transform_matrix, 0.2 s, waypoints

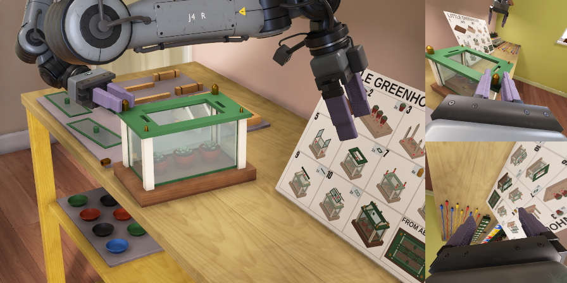R 405 -304 261, 32 -22 -92, 56 83 0, 94. L 59 80 172, 62 -77 -13, -78 -63 0, 26. Base. Camera -17 -1251 688, 18 89 -42, 98 -20 0
right matrix: -0.763 0.563 0.317 0.405 0.520 0.827 -0.215 -0.304 -0.383 0.000 -0.924 0.261; gripper: 0.094
left matrix: 0.083 -0.779 0.622 0.059 -0.102 -0.627 -0.772 0.080 0.991 0.001 -0.132 0.172; gripper: 0.026
base: 0.000 0.000 0.000

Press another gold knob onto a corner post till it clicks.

left matrix: 0.084 -0.779 0.622 0.060 -0.103 -0.627 -0.772 0.080 0.991 0.001 -0.133 0.175
